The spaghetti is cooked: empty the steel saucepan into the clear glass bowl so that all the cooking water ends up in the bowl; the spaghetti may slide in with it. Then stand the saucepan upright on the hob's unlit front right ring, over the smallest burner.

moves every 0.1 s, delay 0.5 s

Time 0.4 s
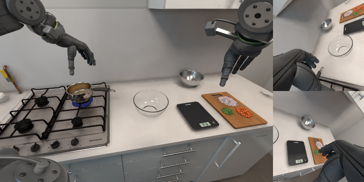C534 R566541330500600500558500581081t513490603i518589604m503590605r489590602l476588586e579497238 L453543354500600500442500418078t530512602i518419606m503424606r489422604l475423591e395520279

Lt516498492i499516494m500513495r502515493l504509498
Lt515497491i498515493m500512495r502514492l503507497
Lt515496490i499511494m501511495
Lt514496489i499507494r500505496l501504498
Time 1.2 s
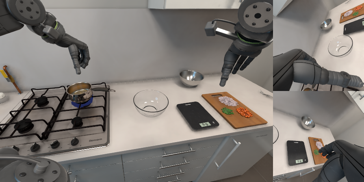C534 R566541330500600500558500581081t513490603i518589604m503590605r489590602l476588586e579497238 L453543354500600500442500419035t568508587i517462599m503460597r491463593l479456591e395520279

L501498497t509494486
L501498496t508493486i500500499
Lt507494487
Lt506494488
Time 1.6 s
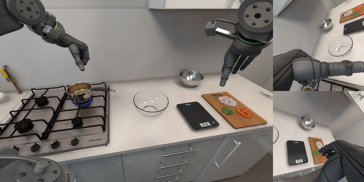C534 R566541330500600500558500581081t513490603i518589604m503590605r489590602l476588586e579497238 L453543354500600500442500419023t585503573i516469593m505466594r491466591l479460587e395520279

Lt505493487
Lt504492484l504499500
L500500499t503494488
L500502502501499500500
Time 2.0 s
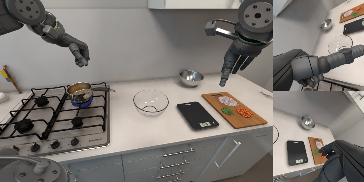C534 R566541330500600500558500581081t513490603i518589604m503590605r489590602l476588586e579497238 L453543353500600500442500418015t596495556i516469592m505466594r491466591l480461586e395520279

L499505505502498500500
L498511511503497500500
L498516517504496500500
L497522525506494499500
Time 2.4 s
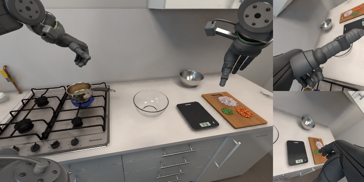C534 R566541330500600500558500581081t513490603i518589604m503590605r489590602l476588586e579497238 L453543353500600500442500418006t603486539i516469592m505466594r491466591l478462586e395520278

L496527531508493499500
L495532537509491499500
L495536541510490499500
L494538543511489499500
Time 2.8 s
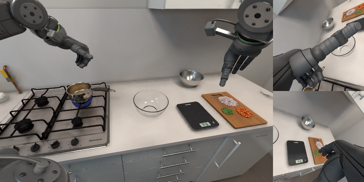C534 R566541330500600500558500581081t513490603i518589604m503590605r489590602l476588586e578497238 L453546356500600502444502417005t604484534i516469592m505466594r491466591l478462587e395520279

R501500498 L494539544512489499500
L494539544512489499500
L495539544511490499500
L495539544511490498500
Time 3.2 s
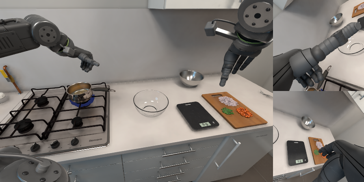C534 R566541330500600500558500581081t513490603i518589604m503590605r489590602l476588586e579497238 L451556369501599511452510413004t604484534i516469592m505466594r491466591l478462587e395522283

L495539545511489498500
L494539545512489499500
R500499498 L494539544512489499500
L495537542511489499500
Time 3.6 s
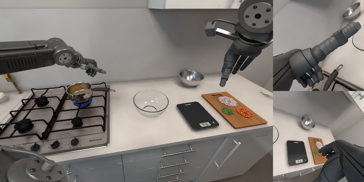C534 R566541330500600500558500581081t513490603i518589604m503590605r489590602l476588586e579497238 L449570385500597523464522409004t604484534i516469592m505466594r491466591l478462587e397524291

L496533538510490499500
L497527532509492499500
L497522525507493500500
L498516518505495500500
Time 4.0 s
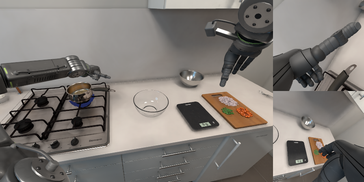C534 R566541330500600500558500581081t513490603i518589604m503590605r489590602l476588586e579497238 L447584402498594535476533409004t604484534i516469592m505466594r491466591l478462587e399537303

L498511512504496500500
L499505506
hold
hold
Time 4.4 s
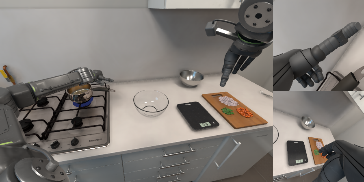C534 R566541330500600500558500581081t513490603i518589604m503590605r489590602l476588586e579497238 L446596416495590544486543411004t604484534i516469592m505466594r491466591l478462587e402556312

hold
hold
hold
L501502499
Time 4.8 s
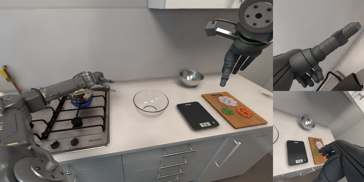C534 R566541329500600500558500581081t513490603i518589604m503590605r489590602l476588586e579497238 L445600420494588547490547412004t604484534i516469592m505466594r491466591l478462587e405564315

L501506499
L502513499
L502519498
L501525498
L501528497
L501527496
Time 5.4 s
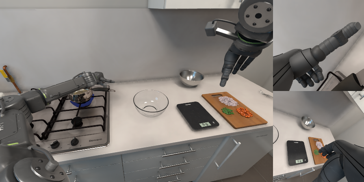C534 R566541330500600500558500581081t513490603i518589604m503590605r489590602l476588586e579497238 L445600421493588548490547412004t604484534i516469592m505466594r491466591l478462587e406564315

L500524495
L500518494
L500513494
L500508495
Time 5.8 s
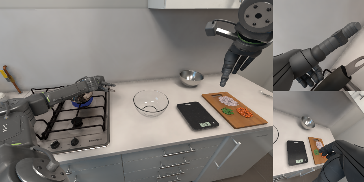C534 R566541330500600500558500581081t513490603i518589604m503590605r489590602l476588586e579497238 L446608421493588548490547412004t604484534i516469592m505466594r491466591l478462587e407568315

L500505497
hold
L500500498
hold
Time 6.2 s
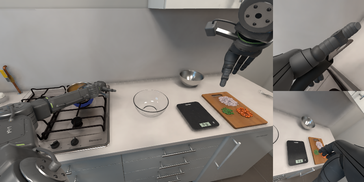C534 R566541330500600500558500581081t513490603i518589604m503590605r489590602l476588586e579497238 L446616419494588548490547412004t604484534i516469592m505466594r491466591l478462587e407571315

hold
Li500503494m500504493r501506492l505504496
Li500505493m501510488r502510489l506510492
Li500505493m500510488r501510488l506510492
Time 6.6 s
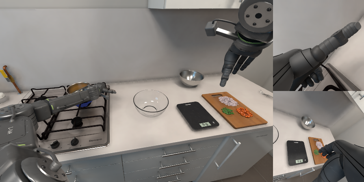C534 R566541330500600500558500581081t513490603i518589604m503590605r489590602l476588586e579497238 L446618419494588548490547412004t604484534i516469592m505466594r491466591l478462587e407572315

Li500503493m500508487r501508488l507509491
Lr500506489l508505492
Li499501495m500502493r500503491l508505491
Li500501495m500500494r500501493l507505490
Li500500495m500499495r500500494l506503491
Li500500495m500499495r500499495l504502493
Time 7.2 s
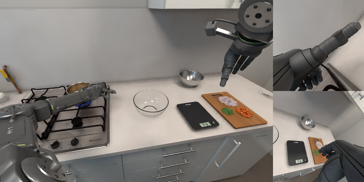C534 R566541330500600500558500581081t513490603i518589604m503590605r489590602l476588586e579497238 L446618419493588548490547412000t604484534i516473585m505474584r493475581l480471580e407572315

Li500500495m500498495r499498496
Li500500495m500498495r499498496
Li500499495m500498495r498498496
Li500499496m500498496r498498496
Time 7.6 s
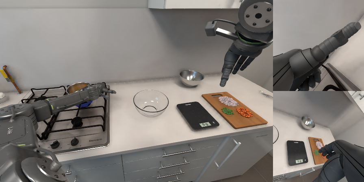C534 R566541330500600500558500581081t513490603i518589604m503590605r489590602l476588586e579497238 L446618419494588547490547412000t604484534i516475578m505478573r494480568l487477571e407572315

Li500499496m500497496r499498496l503501495
Li500498496m500497497r499497497l500497499
Li500498496m500497496r499497496l501498498
Lt500500501i500498496m500497496r499497496
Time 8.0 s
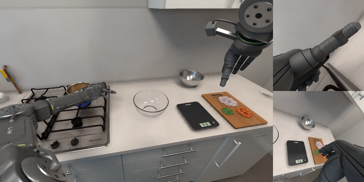C534 R566541329500600500558500581081t513490603i518589604m503590605r489590602l476588586e579497238 L446618419494588547490547412000t604484534i516475571m505476566r494478562l488478568e407572315

Li500498496m500497496r499498495l501500499
Li501498496m499497496r499498494
Li501498496m499497496r498499493
Li501498496m499497496r498499493
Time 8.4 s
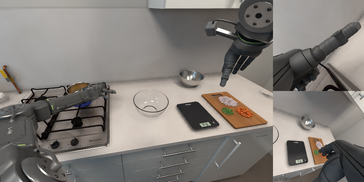C534 R566541329500600500558500581081t513490603i518589604m503590605r489590602l476588586e579497237 L446618419494588548490547412000t604484534i516474566m505472561r493476558l489478566e407572315

Lt500500499i500497496m499497496r498499493
Li500497497r498499493
Li500497497m500497496r499498493
hold
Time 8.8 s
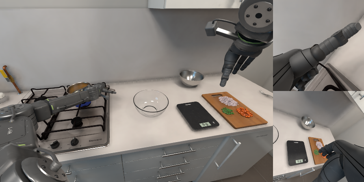C534 R566541329500600500558500581081t513490603i518589604m503590605r489590602l476588586e579497237 L446618419494588548490547412002t604484535i516471561m505469557r493474556l489477565e407572315

Lt500500501i500497497m501497497r501497497
Lr501496497
Lt499500502i501497497m502497497
Li501498496m501497496
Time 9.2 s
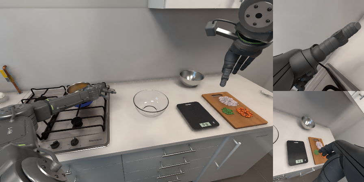C534 R566541329500600500558500581081t513490603i518589604m503590605r489590602l476588586e579496237 L446618419494588548490547412003t604484534i517468556m504468556r492474554l488477566e407572314

Li501498495m501497495r499498495
L500497497t500500499m500498494
L500496497
hold
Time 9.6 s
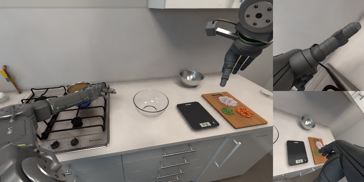C534 R566541329500600500558500581081t513490603i518589604m503590605r489590602l476588586e579496237 L446618419494588548491547412005t604485535i517466556m505468556r493473555l489477566e407572314

hold
L500497497
hold
hold
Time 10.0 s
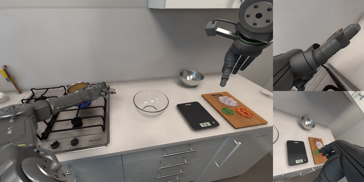C534 R566541329500600500558500581081t513490603i518589604m503590605r489590602l476588586e579496237 L446618419494588548491547412005t603484536i518466555m506467556r493473555l489477566e407572314

L500496497
L500494497500500502500
L500491497
L502488496500501503500
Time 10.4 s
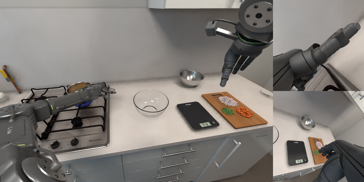C534 R566541329500600500558500581081t513490603i518589604m503590605r489590602l476588586e579496237 L446618419494588548491547412005t603484535i518466555m505468555r493473555l489477566e407572314

L507485494500501504500t501500500i499498498m498497498
L513482492500502504500i499497497m498496497l500500499
L521479488500503504500i498497497m497497496
L529476485500505505500i499497496
L538477481500506505500i499498495m498498493
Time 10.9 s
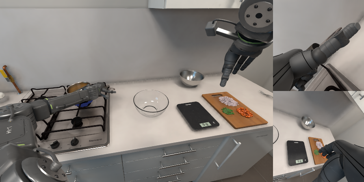C534 R566541329500600500558500581081t513490603i518589604m503590605r489590602l476588586e579496237 L446617419494588548490547412005t603484535i518466555m506468555r493473555l489477566e407571314

L546480478500508505500i500498495m500499492
L553484475500509504500
L557488474500509503500
L559490473500509503500
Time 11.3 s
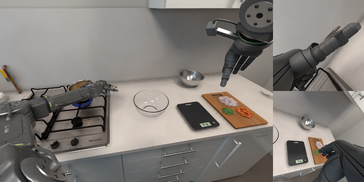C534 R567541329500600500558500581081t513490603i518589604m503590605r489590602l476588586e579496237 L451612416495588548487547413006t604484535i516465556m504467557r493473556l488477566e407569314

L560492472500510502500
L560493472500510502500
L560493472499511501500e526521512
L560492472499511500500e529520513
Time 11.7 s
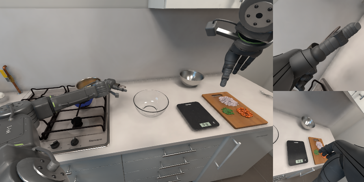C534 R566541329500600500558500581081t513490603i518589604m503590605r489590602l476588586e579496237 L468606409497587549478547414005t604484535i516465555m504468556r493473556l488477565e408571315

L560490472499511500500e530519512
L560488472499510499500e534518513
L559486472498510498500e535516512
L559484473497511496500e537513512
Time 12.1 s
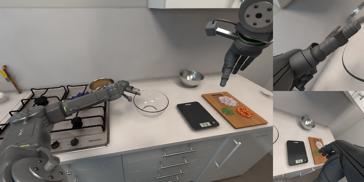C534 R566541329500600500558500581081t513490603i518589604m503590605r489590602l476588586e579496237 L489604400503587548469547417005t604484535i516465555m504468556r493473556l488477565e415579318

L558482473497511495500e538511511
L558481474496511495500e540508511
L558481474496511495500e540507510
L558481474496511495500e543504510
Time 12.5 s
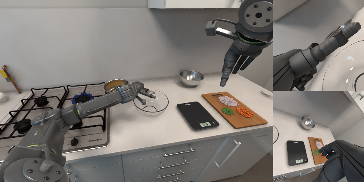C534 R566541329500600500558500581081t513490603i518589604m503590605r489590602l476588586e578496237 L510602391513588546461547421005t604484535i516466555m504468556r493473556l488477565e425586322

L558482474496511495500e544503508
L554483476497510496500e542501506
L550485478498510497500e540499505
L542487481499508498500e534498503
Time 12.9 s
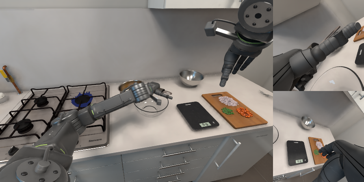C534 R566541329500600500558500581081t513490603i518589604m503590605r489590602l476588586e578496237 L531597382526589538455546424005t604484535i516466555m504468556r493473556l488477565e438591326

L534490484499507499500e529497502
L524493488500505500500e521497501
L516494491500503501500e515497501
L509495494e509497501
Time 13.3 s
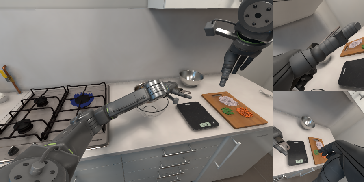C534 R566541329500600500558500581081t513490603i518589604m503590605r489590602l476588586e578496237 L552592374538588529449546427005t604484535i516466555m504468556r493473556l488477565e453593328

Le505497502
L500496498503500503500i501499498m501498497
Lt500501500i502498497m502497496l500500499
L499496498503500504500i503498496m502497496l499500499
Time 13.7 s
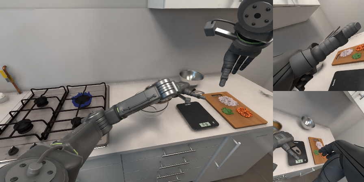C534 R566541329500600500558500581081t513490603i518589604m503590605r489590602l476588586e578496237 L564590369544587523445546430005t604484535i516466555m504468556r493473556l488477565e462593329

hold
Lt499501500i501498495m501498494
Lt499499500i499498494m500499492
hold
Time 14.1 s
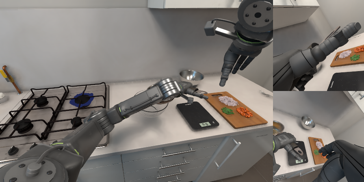C534 R566541329500600500558500581081t513490603i518589604m503590605r489590602l476588586e578496237 L565589368544587522445546430005t604484535i517466555m504468557r493473556l488477565e464592329

hold
Lt501499498i499498498m498497496l499500499
Lt501497497i499497497
Lt500495498i498496497m497497496l498500499
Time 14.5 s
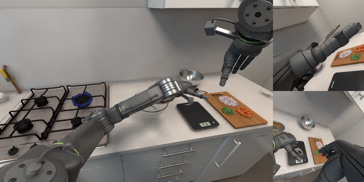C534 R566541329500600500558500581081t513490603i518589604m503590605r489590602l476588586e578496237 L565589368544587523444546431006t603485535i519466555m506467557r493473557l487477565e465592329

Lt499492499i498497496m498498494
L500497497503500503500t499492499i499498495m499498493l498499499
Lt500502502i501499494m501499492
hold
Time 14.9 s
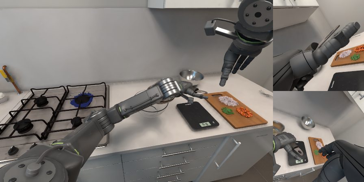C534 R566541329500600500558500581081t513490603i518589604m503590605r489590602l476588586e578496237 L565589368544587523444546431004t603484533i517466555m505467557r493474556l486477564e465592329

hold
hold
hold
hold
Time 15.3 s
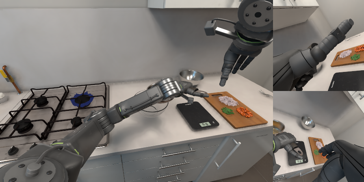C534 R566541329500600500558500581081t513490603i518589604m503590605r489590602l476588586e578496237 L565589368543587523444546431000t603476531i516465555m503467556r493473556l484477563e465592329

hold
hold
hold
hold
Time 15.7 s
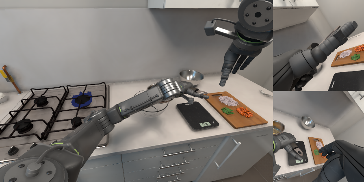C534 R566541329500600500558500581081t513490603i518589604m503590605r489590602l476588586e578496237 L565589368543587524444547431001t603480534i517466555m504468556r493473556l484476563e465592329

hold
hold
hold
hold
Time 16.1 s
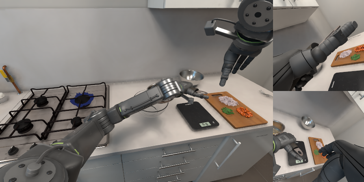C534 R566541329500600500558500581081t513490603i518589604m503590605r489590602l476588586e578496237 L565589368543587524444547431001t603480534i517466555m504468556r493473556l484476563e465592329

hold
hold
hold
hold
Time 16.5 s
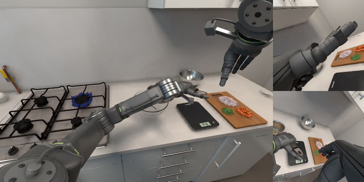C534 R566541329500600500558500581081t513490603i518589604m503590605r489590602l476588586e578496237 L565589368543587524444546431001t603480534i517466555m504468556r493473556l484476563e465592329

hold
hold
hold
hold
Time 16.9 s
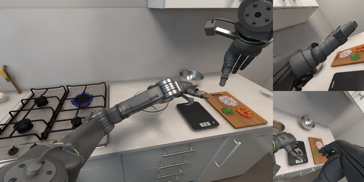C534 R566541329500600500558500581081t513490603i518589604m503590605r489590602l476588586e578496237 L565589368543587524444547431001t603480534i517466555m504468556r493473556l484476563e465592329

hold
hold
hold
hold
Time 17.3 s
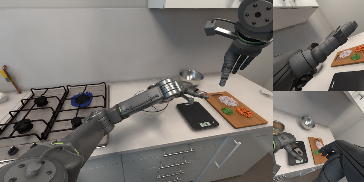C534 R566541329500600500558500581081t513490603i518589604m503590605r489590602l476588586e578496237 L565589368543587524444546431001t603480534i517466555m504468556r493473556l484476563e465592329

hold
hold
L499498498501500502500
L498500499500499501500
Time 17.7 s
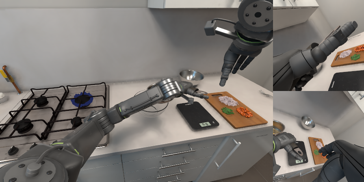C534 R566541329500600500558500581081t513490603i518589604m503590605r489590602l476588586e578496237 L565589368543587524444547431001t603480534i517466555m504468556r493473556l484476563e465592329

L496501501498499499500
L495501502496498497500
L494500503494498496500
L494498503493498494500
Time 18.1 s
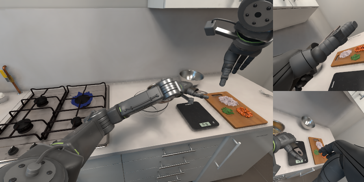C534 R566541329500600500558500581081t513490603i518589604m503590605r489590602l476588586e578496237 L565589368543587524444546431001t603480534i517466555m504468556r493473556l484476563e465592329

L494493503493499494500
L494490503493499493500
L494487502494500494500
L495487502494500495500
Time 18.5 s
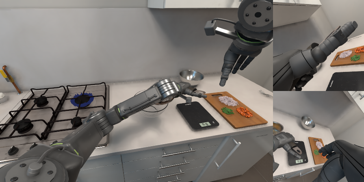C534 R566541329500600500558500581081t513490603i518589604m503590605r489590602l476588586e578496237 L564590369547586520448545428001t603480534i517466555m504468556r493473556l484476563e463593329

L495487502495500496500
L495489502496500496500
L495489502496500496500
L495490502496500496500
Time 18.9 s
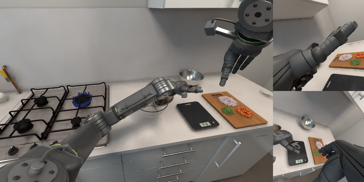C534 R566541329500600500558500581081t513490603i518589604m503590605r489590602l476588586e578496237 L563589371556582511454542422001t603481534i517466555m504468556r493473556l484476563e461594328

L495490502496500497500
L495490502496500497500
L496489501495500496500e497497501
L496489501495500496500e497497501
